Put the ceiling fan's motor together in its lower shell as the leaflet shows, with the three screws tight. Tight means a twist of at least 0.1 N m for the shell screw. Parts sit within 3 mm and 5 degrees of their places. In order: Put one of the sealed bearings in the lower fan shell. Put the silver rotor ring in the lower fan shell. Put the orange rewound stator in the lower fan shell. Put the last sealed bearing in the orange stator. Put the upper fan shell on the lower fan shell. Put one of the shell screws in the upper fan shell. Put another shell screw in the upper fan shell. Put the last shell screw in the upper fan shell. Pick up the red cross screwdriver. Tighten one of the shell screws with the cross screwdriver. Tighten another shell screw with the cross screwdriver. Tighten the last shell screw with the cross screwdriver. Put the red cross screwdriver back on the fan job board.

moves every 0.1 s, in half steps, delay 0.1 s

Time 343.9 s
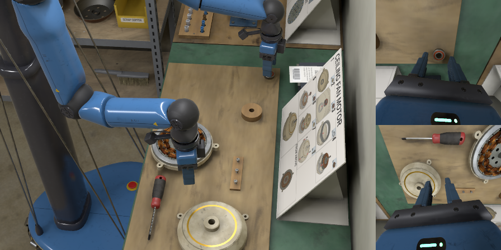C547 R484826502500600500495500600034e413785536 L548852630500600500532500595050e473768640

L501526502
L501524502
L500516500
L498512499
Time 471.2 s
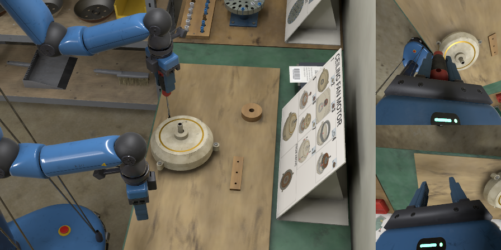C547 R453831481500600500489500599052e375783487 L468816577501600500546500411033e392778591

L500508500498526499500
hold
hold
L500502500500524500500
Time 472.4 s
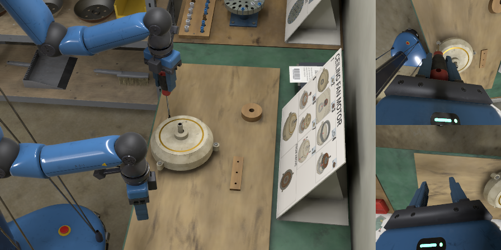C547 R454831481500600500489500599052e375783487 L468816577501600501593499464033e392778590

L500500500500386500500
L500498500499386502500
L500498500498386499500
L498500501500386500500
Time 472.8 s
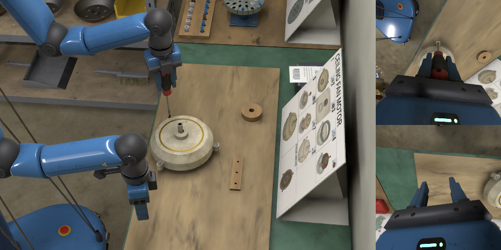C547 R454831481500600500489500599052e375783487 L468816577500600501587500549033e392778590

L498500501500386500500
L500498500500386500500
L500498500498386499500
L500500500498386499500
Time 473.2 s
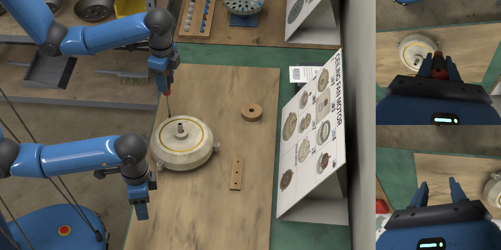C547 R454831481500600500489500599052e375783487 L468816577500600501518499598033e392778590

L498500499499386502500
L498498499499386502500
L500498500500386500500
L500500500500386500500
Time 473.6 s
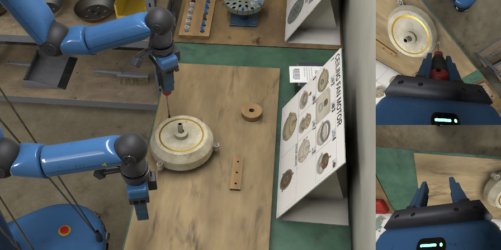C547 R454831481500600500489500599052e375783487 L468816577499600500435500576033e392778591

L500500500500386500500
L500500500498386499500
L500500500498390499500
L498504499500412500500
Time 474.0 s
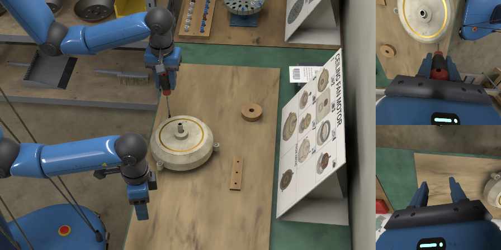C547 R454831481500600500489500599052e375783487 L468816577500600499400500499033e392778591

L500510500500448500500
L500508500500518500500
L500508500501582498500
L500508500501610498500
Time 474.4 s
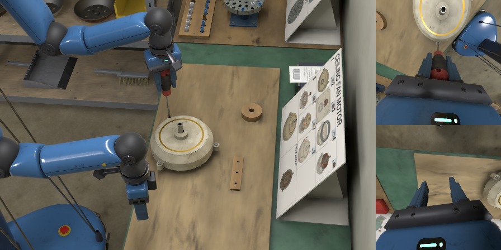C547 R453831481500600500489500599052e375783487 L468816577500600499401500486033e392778591

L500508500500616500500
L502508501500618500500
L500508500500618500500
L500508500501616498500
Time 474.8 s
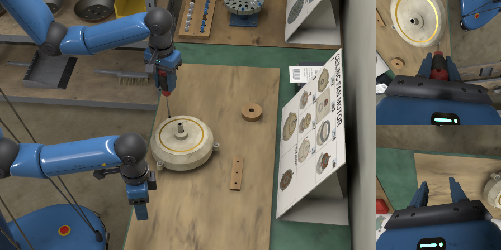C547 R453831481500600500489500599052e375783487 L468816577499600499426500567033e392778591

L500508500501616498500
L500508500500618500500
L502508501500616500500
L502508501500616500500
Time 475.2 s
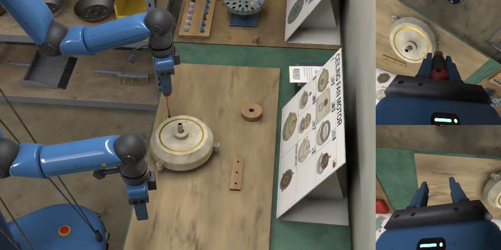C547 R453831481500600500489500599052e375783487 L468816577499600500504500600033e392778590

L500508500501616498500
L500508500501618498500
L500508500501618498500
L502508501500616500500
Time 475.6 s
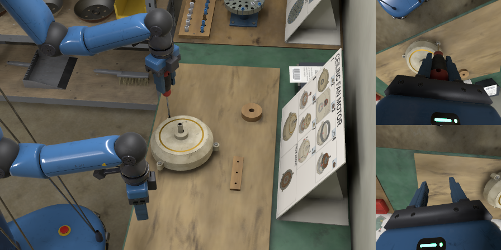C547 R453831481500600500489500599052e375783487 L468817577500600501580500560033e392778590

L502508501500616500500
L500508500500616500500
L500508500501616498500
L500508500499618498500
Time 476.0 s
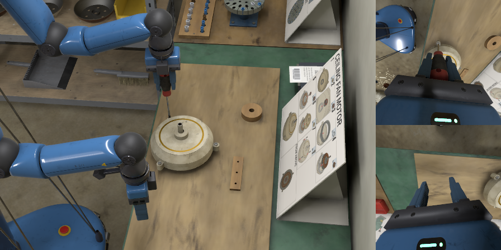C547 R453831481500600500489500599052e375783487 L468817577500600501597500478033e392778590

L500508500498618499500
L502508501500616500500
L500508500500608500500
L500508500500568500500
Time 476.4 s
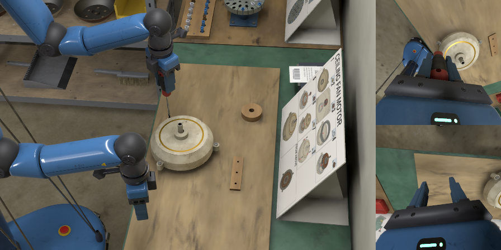C547 R453831481500600500489500599052e375783487 L468817577501600500546500411033e391778591

L500508500498526499500
hold
hold
L500502500500524500500
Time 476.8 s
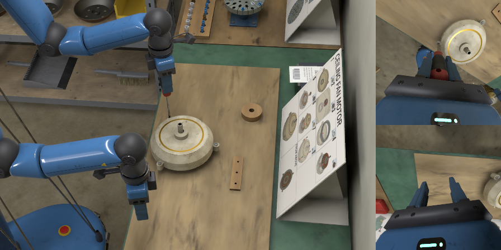C547 R453831481500600500489500599052e375783487 L468817577501600500527500404033e391778591

L500496500500534500500
L500494500500482500500
L500496500500418500500
L500498500500392500500
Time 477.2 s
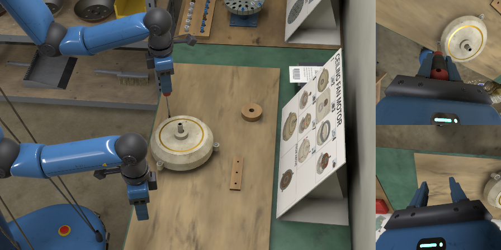C547 R454831481500600500489500599052e375783487 L468816577501600500533500405033e391779591

L500498500500386500500
L500498500500386500500
L500498500500386500500
L500500500499386502500
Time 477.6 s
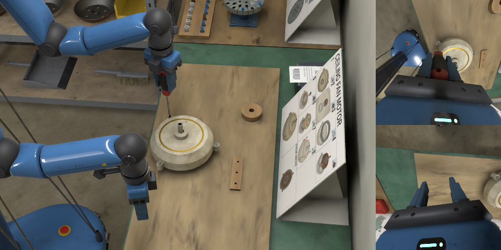C547 R454831481500600500489500599052e375783487 L468816577501600501593499464033e392778590

L500500500499386502500
L498498499500386500500
L498498499500386500500
L498500499500386500500
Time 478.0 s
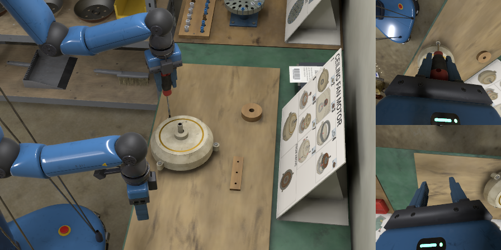C547 R454831481500600500489500599052e375783487 L468816577500600501587500549033e392778590

L499500502500386500500
L500500500498386499500
L500498500498386499500
L498498499500386500500
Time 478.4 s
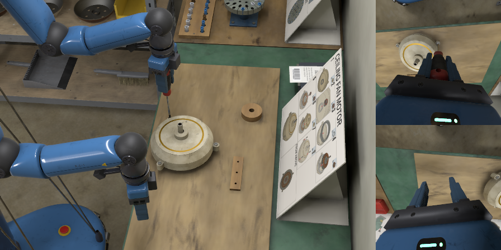C547 R454831481500600500489500599052e375783487 L468816577500600500517500598033e392778591

L498498499499386502500
L500500500498386501500
L500500500500386500500
L498500499500386500500
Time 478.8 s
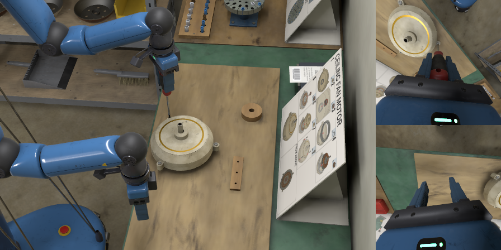C547 R454831481500600500489500599052e375783487 L468816577499600499435500576033e392778591

L500498500500386500500
L500498500500386500500
L500500500500390500500
L500506500500412500500
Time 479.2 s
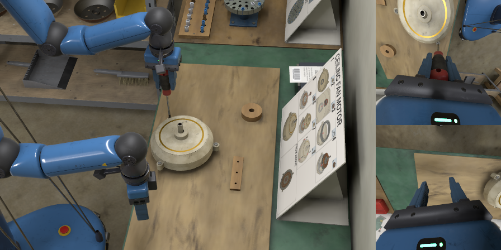C547 R454831481500600500489500599052e375783487 L468816577500600499400500499033e392778591

L500510500500448500500
L500508500500518500500
L500508500501582498500
L500508500500610500500
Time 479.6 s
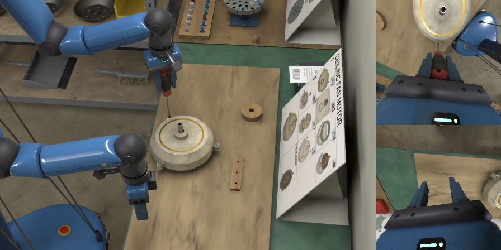C547 R453831481500600500489500599052e375783487 L468817577500600499401500486033e392778591

L500508500500616500500
L500508500500616500500
L500508500500618500500
L500508500500618500500
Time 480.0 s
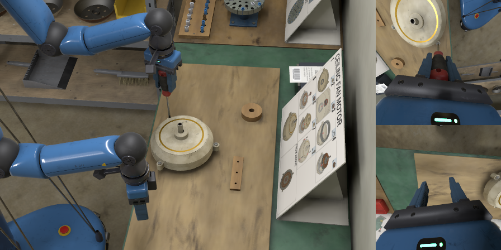C547 R453831481500600500489500599052e375783487 L468817577499600500425500567033e392778591

L500508500500616500500
L500508500500616500500
L499508502500618500500
L499508502498616499500
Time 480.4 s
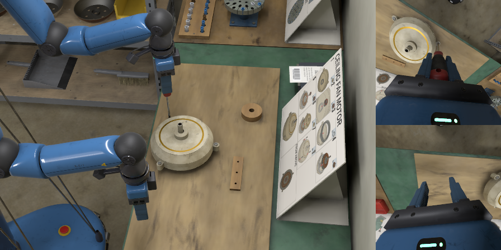C547 R453831481500600500489500599052e375783487 L468817577499600501504500600033e392778590

L500508500500616500500
L500508500501618498500
L500508500501618498500
L500508500500616500500
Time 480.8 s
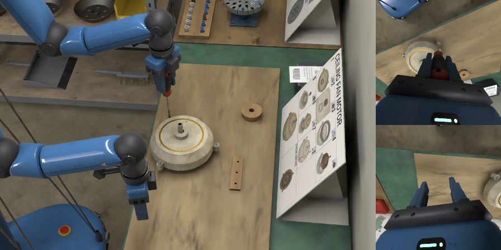C547 R453831481500600500489500599052e375783487 L468817577500600501580500560033e392778590

L502508501500616500500
L502508501500618500500
L500508500500618500500
L500508500499616498500
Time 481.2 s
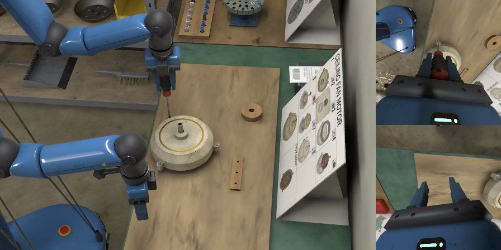C547 R453831481500600500489500599052e375783487 L468817577500600501597500477033e392778590

L500508500499616498500
L500508500500616500500
L500508500500610500500
L500508500500568500500
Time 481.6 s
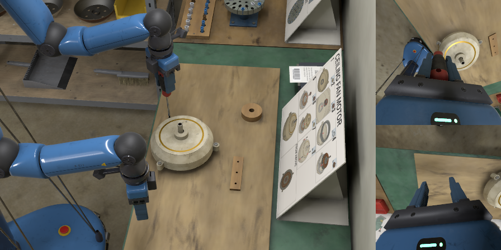C547 R453831481500600500489500599052e375783487 L468817577501600501545500411033e391778590

L500508500498524499500
hold
hold
L500502500500524500500
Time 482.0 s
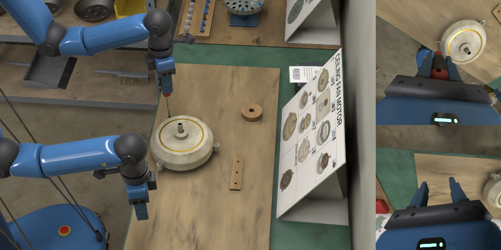C547 R453831481500600500489500599052e375783487 L468817577501600500527500404033e391778591

L500496500500534500500
L500494500500482500500
L500496500500420500500
L500498500500392500500
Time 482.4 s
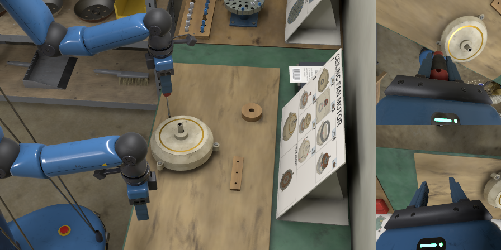C547 R454831481500600500489500599052e375783487 L468816577501600500533500406033e391779591

L500498500500386500500
L500498500500386500500
L500498500500386500500
L500500500500386500500
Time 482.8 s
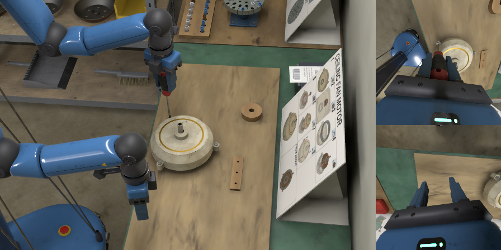C547 R454831481500600500489500599052e375783487 L468816577501600501593500464033e392778590

L498500499499386502500
L498498499498386501500
L499498502498386499500
L499500502500386500500
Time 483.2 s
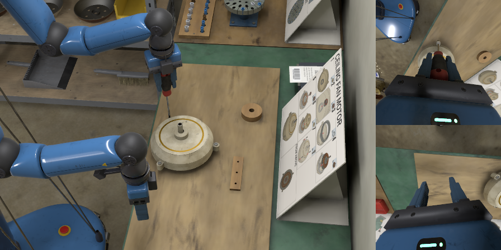C547 R454831481500600500489500599052e375783487 L468816577500600500587500549033e392778591

L498500499500386500500
L499498498500386500500
L500498500499386502500
L500500500499386502500
